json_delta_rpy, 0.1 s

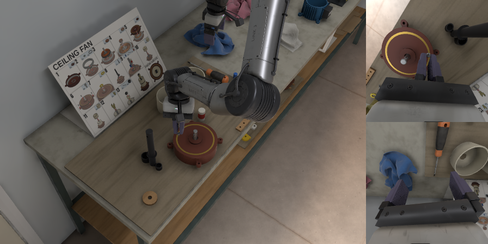R 60 -55 184, 0 0 -100, 67 74 0, 94. L 312 304 124, 11 34 -93, 91 -42 -5, 8. Base. Camera 525 1046 1105, -18 -60 -78, -96 29 0

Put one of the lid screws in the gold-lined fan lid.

{"left": {"position": {"x": -10.3, "y": -16.4, "z": -3.5}, "rotation": {"roll": 1.7, "pitch": -2.5, "yaw": 1.8}, "grip": 0.00}}
